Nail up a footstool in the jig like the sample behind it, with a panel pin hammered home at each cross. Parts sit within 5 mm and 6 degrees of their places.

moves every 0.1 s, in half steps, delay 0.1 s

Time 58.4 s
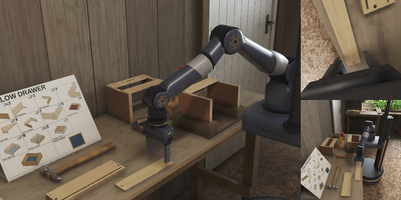C521 R503670541500600500431500572075e567571578

R501526498500500500496
R500524500
R500520500
R502510501
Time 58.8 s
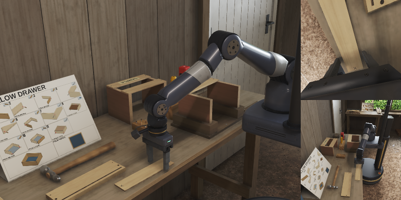C521 R503676540500600500431500572071e566573577

R502502501
hold
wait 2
R502498501500500500460
R502498501500500500460
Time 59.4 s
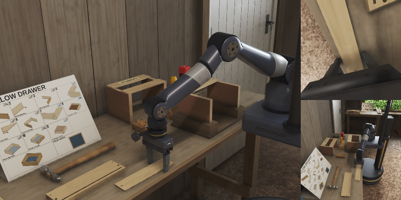C521 R503678540500600500431500572071e566574577

R502498501500500500460
R502498501500500500460
R502498501500500500490
R501498503500500500490
R501498503500500500490
hold
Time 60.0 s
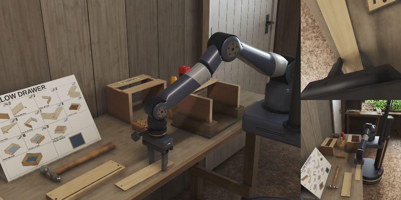C521 R503677540500600500431500572055e566574577

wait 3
R502478501
R505454504
R517436519
R533430538
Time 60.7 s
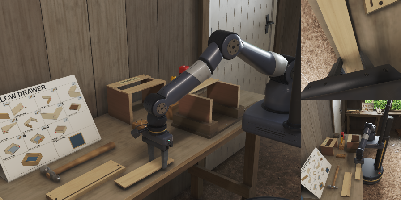C521 R503673541500600500431500572055e567571578

R544426552
R548426558500498500500
R550426559
R551426560
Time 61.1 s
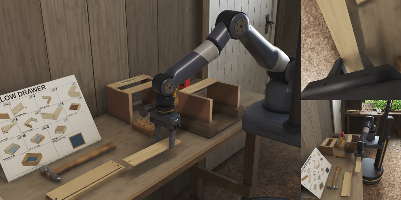C521 R512657551500600500430500572055e576554585

R553426561
R551428560501498498500
R552430562
R553436565
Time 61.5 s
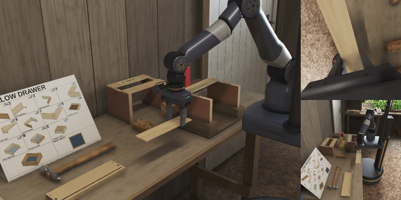C521 R522641564500600500430500571055e588538595

R560450570500498500500
R564466575
R567484578
R568494581
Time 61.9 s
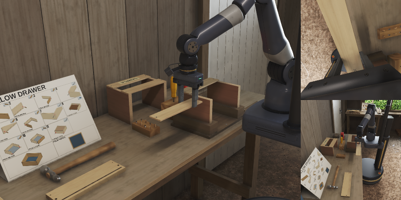C521 R535631579500600500429500570055e603527605

R569498584
R567500583500498500500
R568500581
R570500582
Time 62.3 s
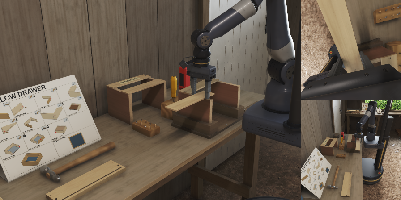C521 R549630597500600499428500570055e617522613

R570502582
R568504581
R568504581501498498500
R568504581
